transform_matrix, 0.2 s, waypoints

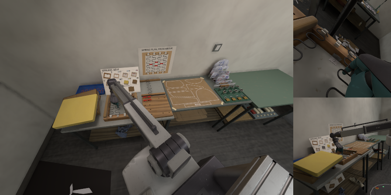R 690 66 877, 13 -5 -99, -90 41 -13, 43, tips 15 3 122, 15 90 122, 7 32 73, -8 29 66, -17 31 58. Base. Camera 20 131 1683, 55 -34 -76, -52 -85 0
matrix: -0.410 -0.903 0.125 0.690 -0.912 0.407 -0.047 0.066 -0.008 -0.134 -0.991 0.877; gripper: 0.043; thumb: 0.015 0.003 0.122; index: 0.015 0.090 0.122; middle: 0.007 0.032 0.073; ring: -0.008 0.029 0.066; little: -0.017 0.031 0.058
base: 0.000 0.000 0.000

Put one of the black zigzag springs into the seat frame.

matrix: -0.411 -0.903 0.125 0.688 -0.912 0.408 -0.047 0.066 -0.009 -0.134 -0.991 0.867; gripper: 0.029; thumb: 0.015 0.011 0.122; index: 0.015 0.083 0.123; ring: -0.008 0.029 0.064; little: -0.016 0.031 0.059
